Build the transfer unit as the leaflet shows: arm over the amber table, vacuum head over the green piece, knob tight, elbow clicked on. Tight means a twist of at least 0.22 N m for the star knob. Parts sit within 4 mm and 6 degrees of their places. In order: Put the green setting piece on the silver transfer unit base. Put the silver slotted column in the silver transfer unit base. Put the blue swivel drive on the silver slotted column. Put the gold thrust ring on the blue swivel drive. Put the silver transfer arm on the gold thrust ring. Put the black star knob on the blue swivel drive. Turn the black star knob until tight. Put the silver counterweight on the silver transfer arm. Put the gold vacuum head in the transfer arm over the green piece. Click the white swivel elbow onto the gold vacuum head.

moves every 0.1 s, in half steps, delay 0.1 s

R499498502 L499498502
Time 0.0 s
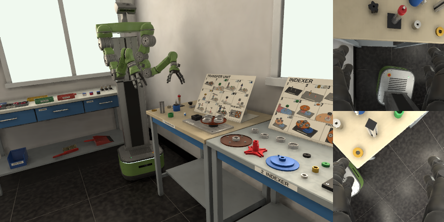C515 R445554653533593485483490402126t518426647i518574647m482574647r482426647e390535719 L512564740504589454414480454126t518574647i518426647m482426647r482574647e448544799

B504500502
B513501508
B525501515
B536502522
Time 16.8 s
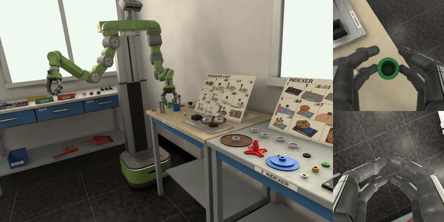C515 R303549613495593464401490488004t518490647i518510647m482510647r482490647e348533683 L496580625498570429400500503030t518523647i518477646m482474647r482526647e478544744

L501430501
L501446501m500512497r500488497
L501464501m500512496
L501482501m500513496r500487496
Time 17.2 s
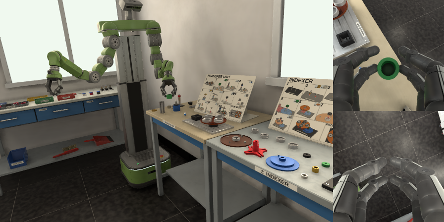C515 R303549613495593464401490488004t518490647i518510647m482510647r482490647e348533683 L496566625498571429400500503030t518523647i518477646m482474647r482525647e479541742

hold
Lm500514496r500486496
hold
B500499501
Lm500515496r500485496 B499494506
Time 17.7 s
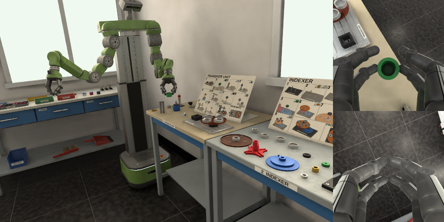C515 R303549613495593464401490488004t518490647i518510647m482510647r482490647e348533683 L496564624498571429400500503030t518523647i518477646m482475647r482525647e479541741

B497487513
L497498503r500484496 B495479521
Lm500516495 B493471528
Lr500483495 B492463536
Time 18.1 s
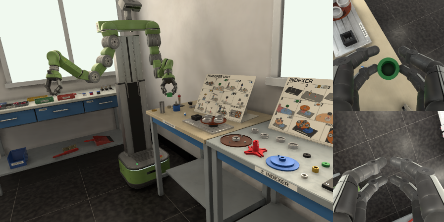C515 R304548606496593464402490484004t518490647i518510647m482510647r482490647e345533677 L496564627501571429400500499030t518523647i518477646m482475647r482525647e472541742

Lm500517495 B491457542
B490451548
Lm500518495r500482495 B489447552
B488443556
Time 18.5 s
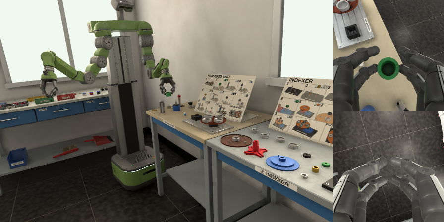C515 R306548590500593464404490473004t518490647i518510647m482510647r482490647e340533667 L495564631508571430401500488030t518523647i518477646m482475647r482525647e461541743

Lr500482494 B488440559
Lm500519494r500481494 B488439560
B488438561
B488439560
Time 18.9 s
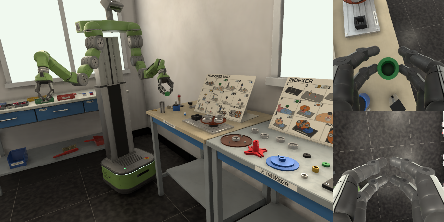C515 R314549563507593465411490456004t518490647i518510647m482510647r482490647e333533642 L492564638521571432405500470030t518523647i518477646m482475647r482525647e435541742

Lm500520494 B488440559
Lr500480494 B489443556
Lm500521493r500480493 B489447552
B490453547
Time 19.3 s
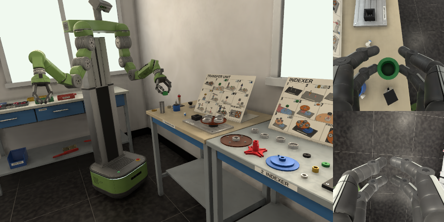C515 R325549540513593466419490442004t518490647i518510647m482510647r482490647e332533622 L489564644532571437411500455030t518523647i518477646m482475647r482525647e416541737

Lr500479493 B491458541
Lm500522493 B493465535
B494472528
Lr500478493 B495480520
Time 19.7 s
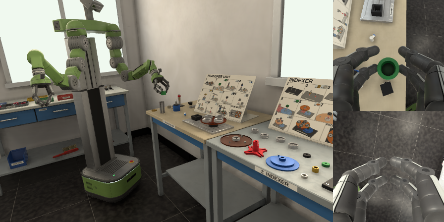C515 R334549527516593468426490434004t518490647i518510647m482510647r482490647e332533612 L486564647538571441416500446030t518523647i518477646m482475647r482525647e406541734

Lm500523492r500478492 B497488512
R499496506 B499495505
B501496503
Lm500524492r500477492 B503492504
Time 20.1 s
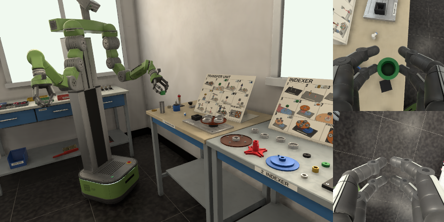C515 R339549523517593469428490431004t518490647i518510647m482510647r482490647e333533606 L485564648541571442418500442030t518523647i518477646m482475647r482525647e402541731

B506487508
B509481511
Lm500525491 B511476514
Lr500476491 B513471517
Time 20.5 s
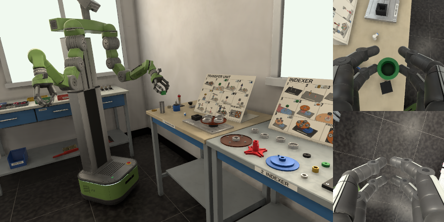C515 R343548519518593469430490429004t518490647i518510647m482510647r482490647e335533601 L487564647542570443419500441030t518523647i518477646m482475647r482525647e402541727

B516466520
Lm500526491 B518462522
Lr500475491 B520458525
B521455527
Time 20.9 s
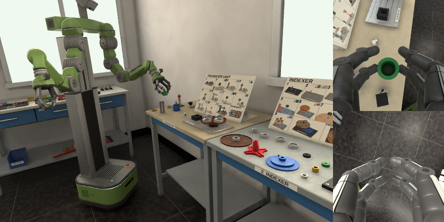C515 R355549501520593470434490425004t518490647i518510647m482510647r482490647e343533582 L491564638545571446423500436030t518523647i518477646m482475647r482525647e401541712

B523451529
Lm500527490 B525447531
Lr500474490 B527444533
B528442535
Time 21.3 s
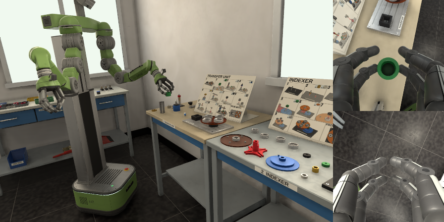C515 R371548484522593471440490421004t518490647i518510647m482510647r482490647e352533565 L497564630549571449428500430030t518523647i518477646m482475647r482525647e401541699

B529440536
Lm500528489 B530438537
Lr500473490 B531437538
B531437538
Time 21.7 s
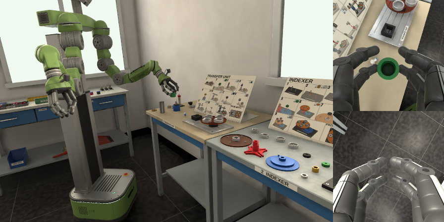C515 R395549461525593474448490415004t518490647i518510647m482510647r482490647e368533540 L505564620554571455436500423030t518523647i518477646m482475647r482525647e404541679

Lm500529489 B531436538
B531436538
Lr500472489 B531436538
Lm500530488 B530438537
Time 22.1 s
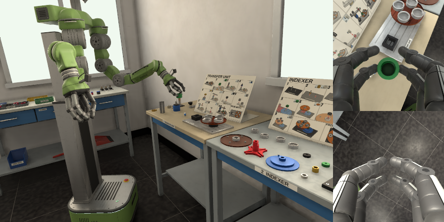C515 R428549437528593477459490409004t518490647i518510647m482510647r482490647e394533509 L517564608559571462446500416030t518523647i518477646m482475647r482525647e410541651

B529440536
Lr500471489 B528442535
B527444534
B526446532
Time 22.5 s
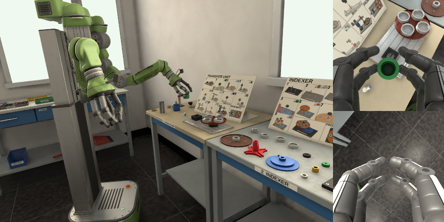C515 R453549422530593480468490406004t518490647i518510647m482510647r482490647e410533494 L527564600563571467453500412030t518523647i518477646m482475647r482525647e415541637

Lm500531487 B524449531
Lr500470488 B522452528
B521456526
B519460523
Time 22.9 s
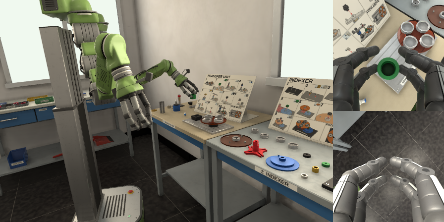C515 R482549408531593483477490403004t518490647i518510647m482510647r482490647e434533474 L538564593565571473462500407030t518523647i518477646m482475647r482525647e424541617

Lm500532487 B517465521
Lr500469488 B514469518
B512474516
Lr500469487 B509479513
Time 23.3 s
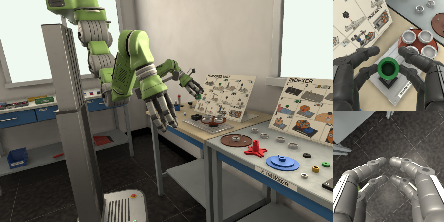C515 R500549402532593485483490402004t518490647i518510647m482510647r482490647e447533465 L546564589567571477468500405030t518523647i518477646m482475647r482525647e429541607

Lm500532486 B507484510
Lm500533486r500468487 B505489506
hold
hold
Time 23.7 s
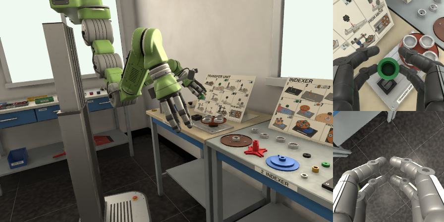C515 R508549399533593486485490402004t518490647i518510647m482510647r482490647e452533462 L548564588568571479470500405030t518523647i518477646m482475647r482525647e431541603

hold
Lr500467486
Lm500534485
hold
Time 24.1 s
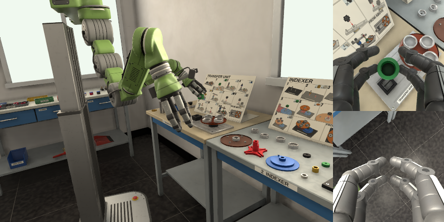C515 R508548400533593485485490402004t518490647i518510647m482510647r482490647e452533462 L548564589568571479470500405030t518523647i518477646m482475647r482525647e431541604

hold
hold
Lr500466486
Lm500535484
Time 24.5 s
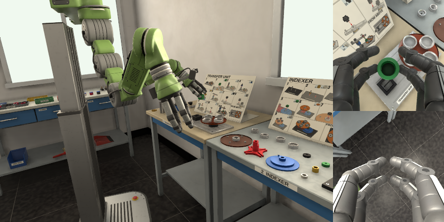C515 R508549399533593486485490402004t518490647i518510647m482510647r482490647e452533462 L548564588567571479470500405030t518523647i518477646m482475647r482525647e432541603

Lr500466485
hold
Lr500465485
L499494497
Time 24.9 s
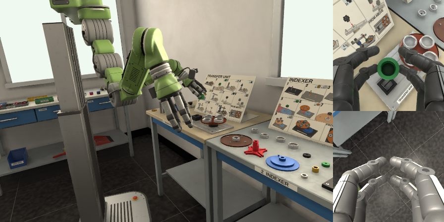C515 R508549399533593485485490402004t518490647i518510647m482510647r482490647e452533462 L548564588568571479470500405030t518523647i518477646m482475647r482525647e431541604

L501478487m500536484
L503472472500504500500
L507494458500516500500m500536483r500465484
L509524450500528500500r500464484
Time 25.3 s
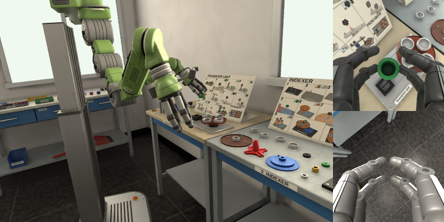C515 R508549399533593485485490402004t518490647i518510647m482510647r482490647e452533462 L549561585567571478469500405030t518523647i518477646m482476647r482525647e433540603

L511540448500534500500
L511542451498536499500m500537483
L509546454498536499500
L508548460498536499500
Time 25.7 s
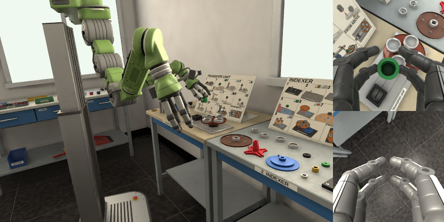C515 R508549399533593485485490402004t518490647i518510647m482510647r482490647e452533462 L551568574561571465449500414030t518523647i518477646m482476647r482525647e437539602

L505550465500534500500
L504548474500530500500r500463483
L502544485500520500500m500537482
L499534495498510499500
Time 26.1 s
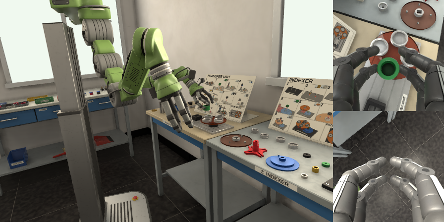C515 R508549399533593485485490402004t518490647i518510647m482510647r482490647e452533462 L553578566551571451430500428030t518523647i518477646m482476647r482525647e444537602

L496520500
L497504501
hold
hold
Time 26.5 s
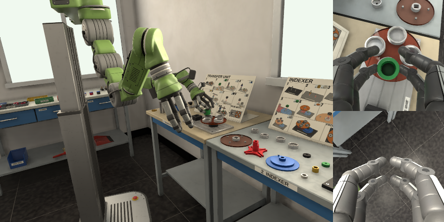C515 R508549399533593485485490402004t518490647i518510647m482510647r482490647e452533462 L553583565549571448427500431030t518523647i518477646m482476647r482525647e445537602

hold
L500500500
L502502501
L503504499
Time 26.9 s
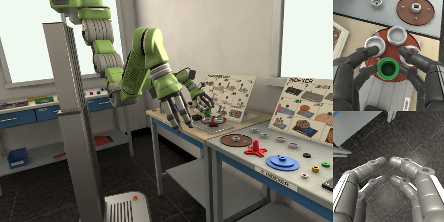C515 R508549399533593485485490402004t518490647i518510647m482510647r482490647e452533462 L553583564549571449427500431030t518523647i518477646m482476647r482525647e445537602

L501504498502500501500
L501504498
L501502498
L500502500r500463482
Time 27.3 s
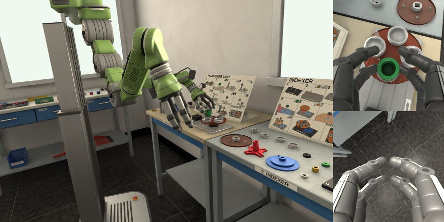C515 R508549399533593485485490402004t518490647i518510647m482510647r482490647e452533462 L554585564548571449427500431030t518523647i518477646m482476647r482525647e447537601

hold
hold
hold
L499502502
L499508502
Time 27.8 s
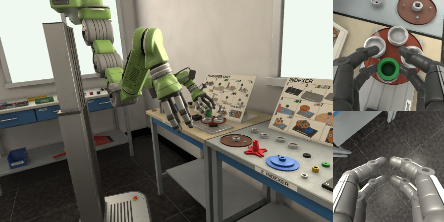C515 R508549399533593485485490402004t518490647i518510647m482510647r482490647e452533462 L554585564548571449427500431030t518523647i518477646m482476647r482524647e447537601

L497514501
L497516501
L497512501
hold
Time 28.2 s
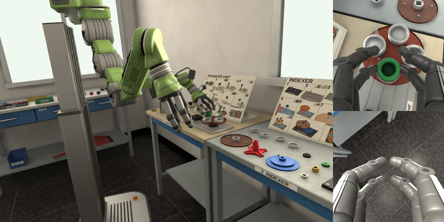C515 R508549399533593485485490402004t518490647i518510647m482510647r482490647e452533462 L554587564549571449427500431030t518523647i518477646m482476646r482525647e447537601

Lm500536483
hold
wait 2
Lt500503499i500497500m500533484r500465483
Lt500508499i500491500m500528487r500470486
